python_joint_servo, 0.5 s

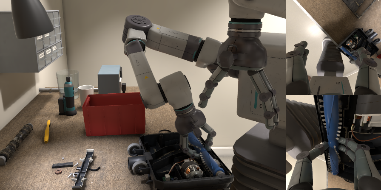R joints -45 121 41 125 -58 69 -97, 317 -178 54, -36 21 -91, 73 -54 -41, 24, tips 0 -20 144, 12 19 146, -12 21 146. L joints 116 17 -81 79 -75 107 -24, 490 -13 282, 0 0 -100, 0 -100 0, 126, tips 0 75 145, 12 -74 147, -12 -74 147. Torso joints 233. Camera 1005 203 486, -70 -64 -31, -68 74 0
right.servo_j([-0.792, 2.120, 0.711, 2.182, -1.012, 1.207, -1.688])
right.gripper.move(0.024)
right.move_thumb(0.000, -0.020, 0.144)
right.move_index(0.012, 0.019, 0.146)
right.move_middle(-0.012, 0.021, 0.146)
left.servo_j([2.025, 0.294, -1.410, 1.385, -1.313, 1.863, -0.417])
left.gripper.move(0.126)
left.move_thumb(0.000, 0.075, 0.145)
left.move_index(0.012, -0.074, 0.147)
left.move_middle(-0.012, -0.074, 0.147)
torso.move(0.233)

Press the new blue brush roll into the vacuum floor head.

right.servo_j([-0.773, 2.086, 0.697, 2.200, -1.026, 1.224, -1.691])
right.gripper.move(0.029)
right.move_thumb(0.000, -0.025, 0.145)
left.servo_j([2.025, 0.293, -1.410, 1.385, -1.313, 1.863, -0.416])
